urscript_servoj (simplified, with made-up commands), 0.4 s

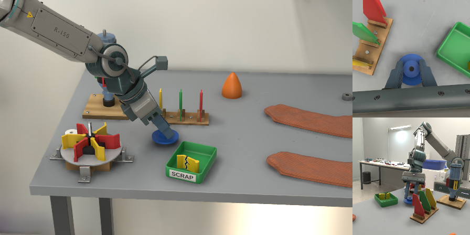R joints 48 46 56 110 -69 19 -152, 652 -10 34, 52 21 -83, 38 -93 0, 29. Torso joints 376. Camera 751 -1093 678, -6 87 -49, 100 7 0
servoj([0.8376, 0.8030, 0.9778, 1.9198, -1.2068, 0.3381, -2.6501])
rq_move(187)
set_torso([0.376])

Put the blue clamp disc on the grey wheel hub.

servoj([0.7937, 0.5749, 0.9110, 1.9885, -1.1590, 0.3509, -2.3381])
rq_move(255)
